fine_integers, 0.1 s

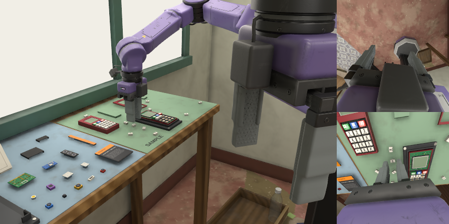R 470 -343 37, 0 0 -100, -74 -68 0, 23. L 462 362 276, 0 0 -100, 0 -100 0, 94. Base. Camera 640 590 432, -27 -89 -37, -96 29 1
46984,-34276,3669,-28751,12640,63,2317,46216,36176,27557,-31412,0,-14,9400,0,0,0

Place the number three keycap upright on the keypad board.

47016,-34298,3536,-28740,12634,21,2317,46235,36201,27534,-31417,0,-7,9400,1,0,3
